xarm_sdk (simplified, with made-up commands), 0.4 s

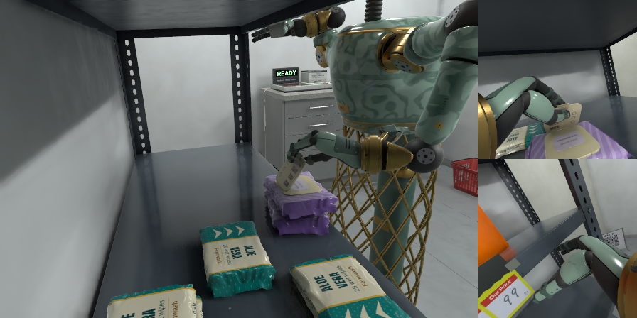R 342 -51 356, 86 43 -28, 44 -90 0, 81, tips 13 -10 103, 18 89 104, 3 90 105. L 401 297 120, 44 -72 -53, -79 -3 -61, 10, tips 14 -25 105, 16 -47 105, 4 -49 105. Camera 627 798 310, -20 -92 -33, -97 23 -5
right.set_servo_cartesian([341.6, -50.8, 356.0, 179.7, -73.7, 26.6])
right.set_gripper_position(850)
right.move_thumb(12.6, -10.3, 103.3)
right.move_index(17.8, 89.0, 104.3)
right.move_middle(3.4, 89.6, 105.3)
left.set_servo_cartesian([401.4, 297.1, 119.7, -130.8, -35.8, -121.6])
left.set_gripper_position(104)
left.move_thumb(14.1, -25.2, 104.7)
left.move_index(16.5, -46.5, 105.4)
left.move_middle(3.7, -48.9, 105.3)

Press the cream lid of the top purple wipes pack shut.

right.set_servo_cartesian([341.2, -51.5, 356.0, 179.9, -73.7, 26.3])
left.set_servo_cartesian([393.0, 297.0, 146.6, -130.7, -35.9, -121.8])
left.set_gripper_position(230)
left.move_thumb(13.1, -22.2, 104.7)
left.move_index(17.5, -56.5, 105.4)
left.move_middle(3.8, -56.6, 105.3)
